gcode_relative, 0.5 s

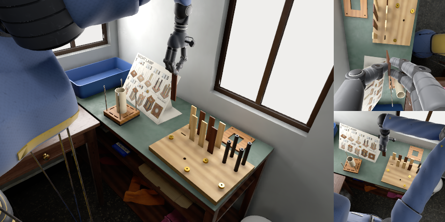R 726 -137 1136, -6 1 -100, -98 20 7, 0, tips 0 -12 176, 15 10 178, -15 11 177. Camera -178 -670 1611, 70 44 -56, 56 -83 5

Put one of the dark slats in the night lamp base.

G91 G1 X3.6 Y143.4 Z23.1 A-0.1 B0.3 C1.2 S0.0
